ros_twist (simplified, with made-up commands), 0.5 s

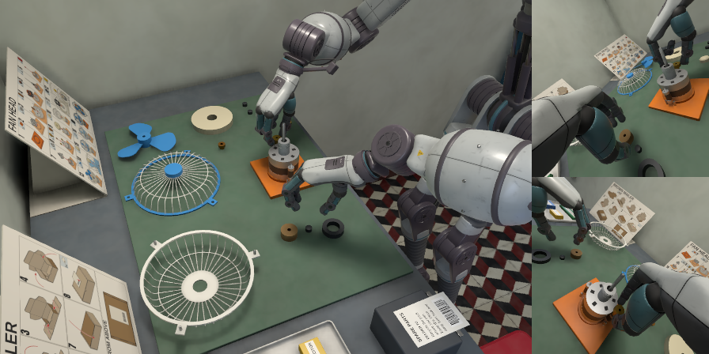R 553 -171 109, -1 0 -100, 95 32 0, 10, tips 21 36 153, 23 80 155, 9 54 93. L 582 83 103, 17 -12 -98, -82 53 -21, 44, tips 21 -26 153, 34 -90 154, 9 -90 154. Base. Camera 943 701 844, -28 -68 -68, -92 40 -2

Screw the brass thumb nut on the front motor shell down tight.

right_twist: {linear: {x: 0.000, y: -0.001, z: 0.000}, angular: {x: -0.02, y: 0.00, z: -1.20}}
right_gripper: {position: 0.000}
right_thumb: {thumb_x: 0.003, thumb_y: 0.035, thumb_z: -0.011}
right_index: {index_x: 0.006, index_y: -0.036, index_z: -0.012}
right_middle: {middle_x: 0.000, middle_y: -0.001, middle_z: -0.007}
left_twist: {linear: {x: 0.000, y: 0.000, z: 0.000}, angular: {x: 0.00, y: 0.00, z: 0.00}}
left_gripper: {position: 0.044}
left_thumb: {thumb_x: 0.000, thumb_y: 0.000, thumb_z: 0.000}
left_index: {index_x: 0.000, index_y: 0.000, index_z: 0.000}
left_middle: {middle_x: 0.000, middle_y: 0.000, middle_z: 0.000}
cmd_vel: {linear: {x: 0.000, y: 0.000}, angular: {z: 0.000}}
